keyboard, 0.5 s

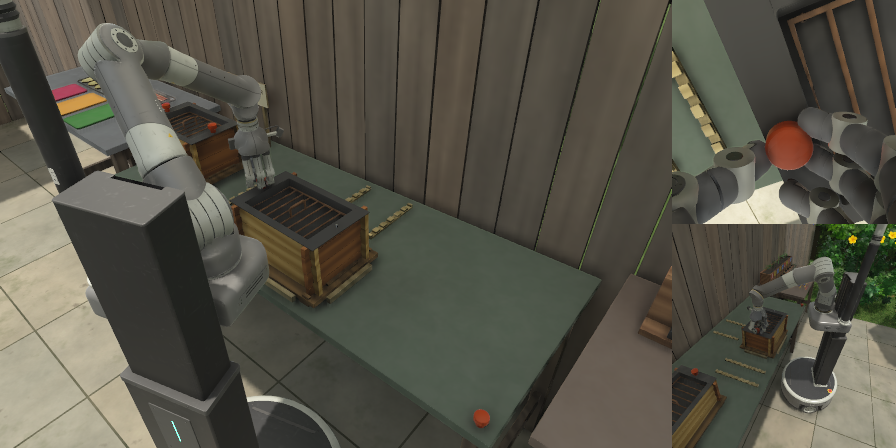R -277 780 1302, 1 100 0, 39 0 -92, 22, tips 0 -20 175, 30 18 177, 0 25 179, -30 8 174. Base. Camera 1016, -2 59 80, 100 4 0

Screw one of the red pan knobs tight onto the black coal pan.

> a1 w2 e7 x15 thumb 0 -1 0
